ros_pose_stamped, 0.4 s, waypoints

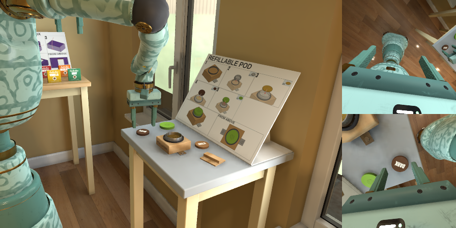R 319 -391 39, 0 0 -100, -77 64 1, 60. L 349 -6 339, 0 0 -100, 0 -100 0, 110. Base. Camera -412 -922 403, 82 47 -34, 51 -86 3
right_pose: {position: {x: 0.3187, y: -0.3913, z: 0.0390}, orientation: {x: 0.423, y: -0.906, z: -0.002, w: 0.001}}
right_gripper: {position: 0.0603}
left_pose: {position: {x: 0.3487, y: -0.0062, z: 0.3390}, orientation: {x: -1.000, y: 0.000, z: 0.000, w: 0.000}}
left_gripper: {position: 0.1100}
base: {forward: 0.0000, left: 0.0000, turn_left: 0.000}

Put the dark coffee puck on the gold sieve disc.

right_pose: {position: {x: 0.3172, y: -0.3897, z: 0.0169}, orientation: {x: 0.424, y: -0.906, z: -0.002, w: 0.001}}
left_pose: {position: {x: 0.3486, y: -0.0061, z: 0.3389}, orientation: {x: -1.000, y: 0.000, z: 0.000, w: 0.000}}
